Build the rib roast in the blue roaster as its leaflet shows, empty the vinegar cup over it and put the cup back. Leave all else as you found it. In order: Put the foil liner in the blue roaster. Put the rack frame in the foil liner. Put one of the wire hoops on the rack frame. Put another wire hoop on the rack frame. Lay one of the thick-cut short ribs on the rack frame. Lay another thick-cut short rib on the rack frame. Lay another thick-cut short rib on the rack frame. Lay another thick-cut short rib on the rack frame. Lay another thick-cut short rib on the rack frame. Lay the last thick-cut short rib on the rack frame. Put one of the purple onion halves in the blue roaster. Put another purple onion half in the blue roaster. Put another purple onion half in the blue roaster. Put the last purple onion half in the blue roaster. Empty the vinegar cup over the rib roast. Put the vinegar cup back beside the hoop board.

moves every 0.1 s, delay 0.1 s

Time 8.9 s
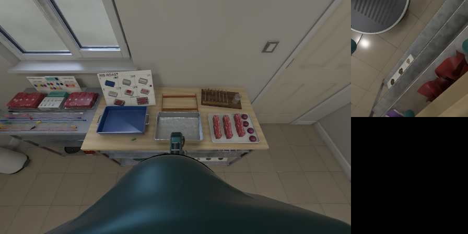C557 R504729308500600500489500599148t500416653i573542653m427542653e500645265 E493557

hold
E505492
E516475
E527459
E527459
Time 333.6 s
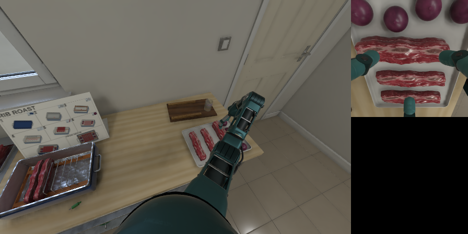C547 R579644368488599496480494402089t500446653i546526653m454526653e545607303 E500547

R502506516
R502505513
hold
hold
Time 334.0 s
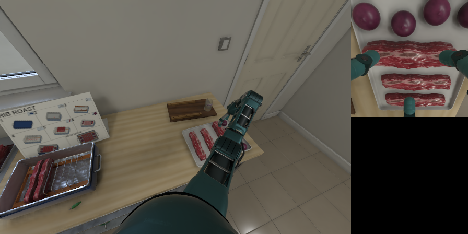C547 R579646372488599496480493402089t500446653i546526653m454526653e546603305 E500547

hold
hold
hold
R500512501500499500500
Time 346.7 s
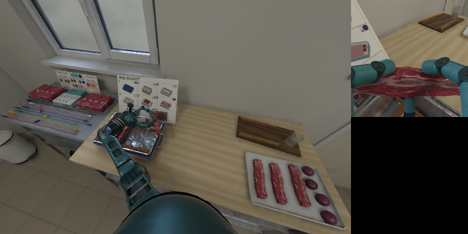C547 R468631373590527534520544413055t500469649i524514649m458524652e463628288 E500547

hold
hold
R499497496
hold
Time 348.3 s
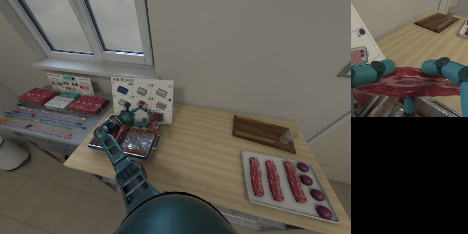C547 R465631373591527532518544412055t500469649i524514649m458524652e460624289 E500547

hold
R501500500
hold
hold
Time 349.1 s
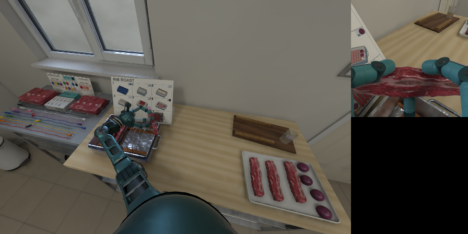C547 R465632373591528532518544412055t500469649i524514649m458524652e460625289 E500547

R500519500
R500515500
R500510500
R500505500
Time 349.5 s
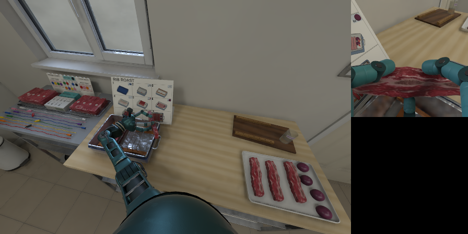C547 R465641373591527532518544412055t500469649i524514649m458524652e460624290 E500547

hold
hold
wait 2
Rm501500500
Rm489506500
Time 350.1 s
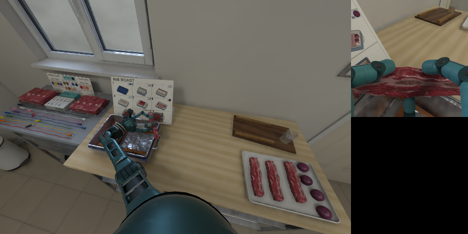C547 R465643373591527532518544412055t500469649i524514649m458524652e459624290 E500547

Rm486508499
Rt500501500i497499499m487508498
Rt500501500i497498499m498501500
Rm506497500
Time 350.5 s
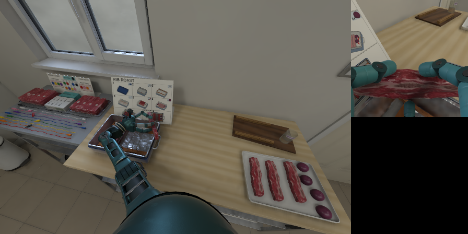C547 R465642373591527532518544412060t500472648i520511647m445532652e459624290 E500547

Rm509495501
hold
hold
Rm502499500
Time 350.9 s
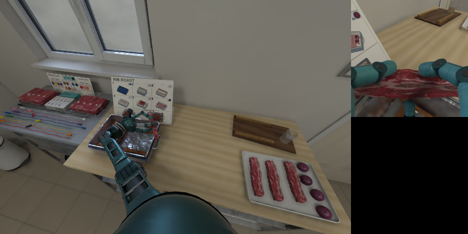C547 R465642373591527532518544412055t500472648i520511647m451528652e459624290 E500547

Rm503498500
Rm505497501
Ri498499499m504498500
R499502500i499500500m501500500
R497502499t500499500i501500500m499501500
R497502499t500498500i501501500m498501500
Rt500497500i502501500m497502500
R500502500t500497500i502501500
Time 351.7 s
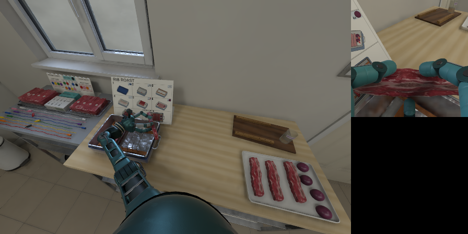C547 R464642373591527532518544412055t500472648i521512647m451528653e459623290 E500547

Rt500492502i508505502m495503500
R502504501502500502500t500482503i523513504m491505500
R503505502504500505500t500479504i530518504m491505500
R503502502500500511500t500481502i522513502m495503499
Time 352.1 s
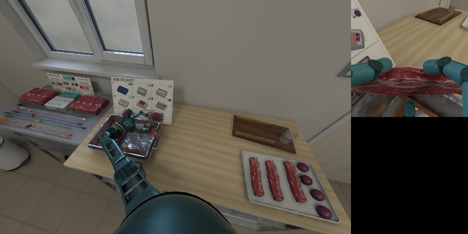C547 R464643373590528533518545413073t500462650i529517650m446531653e459623290 E500547

R503498501495500518500t500491501i508505501m499500500
R503496501492500521500
R504496501492500521500m502499500
R504495501492500521500m503498500
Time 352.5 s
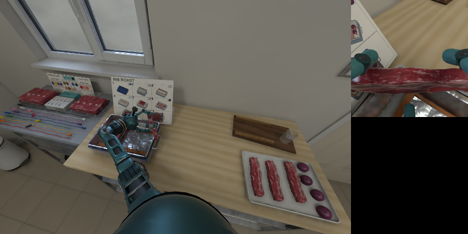C547 R465644373581549531507544410103t500445653i549528652m441534653e462626289 E500547

R503495501492500521500m504498500
R503495501492500521500m504498500
R503496501492500522500m504498500
R503496501492501522500m504498500
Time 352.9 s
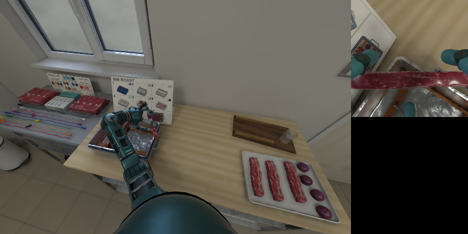C547 R466643373562575523495533406100t500445653i548528653m445532653e466626292 E500547

R503496501492501521500m504498500
R503497501492500521500m504497500
R503498501492500521500m504498500
R503499502492500521500
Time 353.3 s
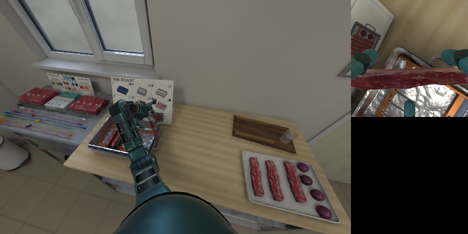C547 R466642373534593513487518403096t500445653i548528653m449529653e471624298 E500547

R503500502493500520500
R503500501494500517500
R502499500495500513500
R501499500497500508500
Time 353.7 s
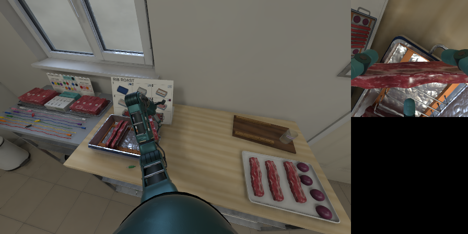C547 R466642374507600503484504401095t500445653i548528653m452528653e479622303 E500547

hold
hold
Rt500502500i498499500m502499500
Rt500507500i493496500m507496500
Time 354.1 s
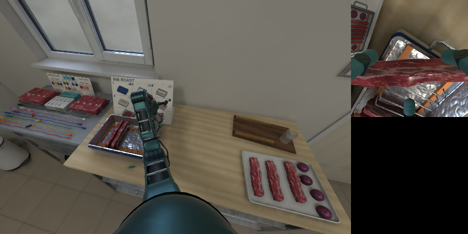C547 R467641373500600500483500401095t500445653i548528653m452528653e481621305 E500547

Rt500511500i490494500m510494500
Rt500512500i490494500m510494500
Rt500512500i490494500m510494500
Rt500512500i489494500m511494500
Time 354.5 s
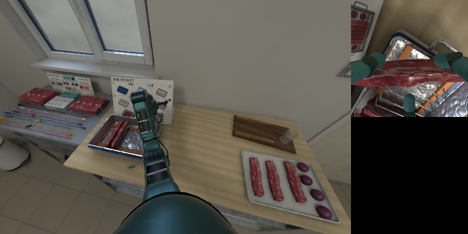C547 R467641374500600500483500401072t500456653i539522653m461522653e481621305 E500547

Rt500512500i489494500m511494500
Rt500513500i489494500m511494500
Rt500513500i489494500m511494500
Rt500512500i489494500m511494500
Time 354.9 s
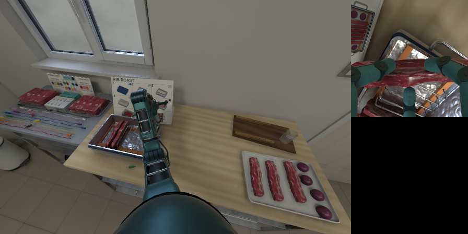C547 R467641374500600500483500401043t500472653i526515653m474515653e481621305 E500547

Rt500502499i497498499m503498499
Rt500506497i493496496m508495496
Rt500510494i488493493m514492492
Rt500512495i486492493m516491492
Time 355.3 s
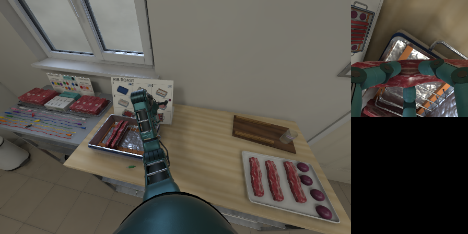C547 R467641373500600500483500401030t500478652i520512652m479512653e481621305 E500547

Rt500508497i491495496m514492493
Ri494496497m515491493
Ri494497498
Rt500505498i494497498
Ri494497498
hold
Ri493498497m515490492
Ri493498497m515490492
Ri493498497m515490492
Ri493499497m515490492
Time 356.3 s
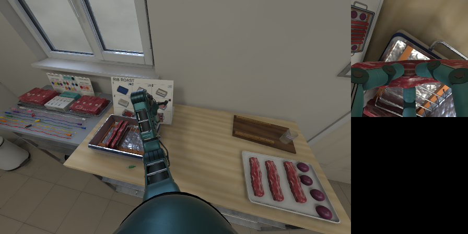C547 R467642373500600500483500401023t500482651i516509650m479512652e481622304 E500547

Ri493499497m515490492
Ri493499497m515490492
Rt499505498i493499498m515490492
Rt499505498i493499498m515490492
Rt499505498i493500498m516489492
R497494499500501500500t499505498i493500497m516489491
R494485498500503501500t499505498i493500497m516489491
R483483496500507503500t499505498i493500497m516489491
R469490492500514505500t499505498i492500498m517488491
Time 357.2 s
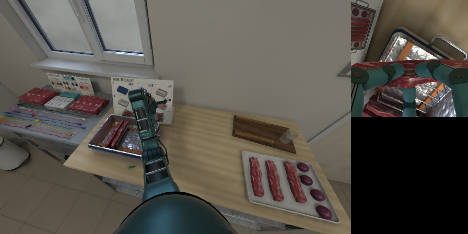C547 R465639373499600500482500402023t500482651i516509650m479512652e480620305 E500547

R457498488500519506500t499507497i490499496m519487489
R451501487499521507500t499508496i488498495m520486488
R450501487499521507500t499509496i487497494m521486487
R451501487500521507500t499509496i488498495m521486487
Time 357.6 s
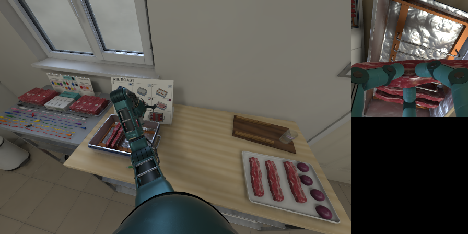C547 R446637368489599501454496411022t500483650i515509650m480512652e471617304 E500547

R457503488500519506500t499508496i488498495m520487488
R466504491500515505500t499508496i488499495m519487489
R479504494499509504500t499508496i488499495m519487489
R491502498500504502500t499508496i488499495m519486488
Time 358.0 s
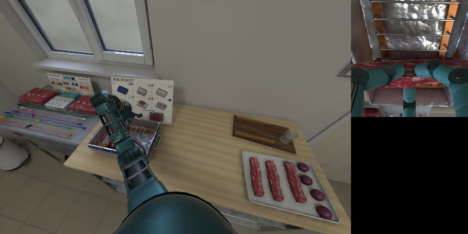C547 R429639364483598505434492425022t500483650i515509650m480512652e461614301 E500547

Rt499508496i489499495m520486488
Rt499508497i489499496m520486489
Rt499507497i489500496m519486489
R503502498501500505500t499507497i489500496m519486489
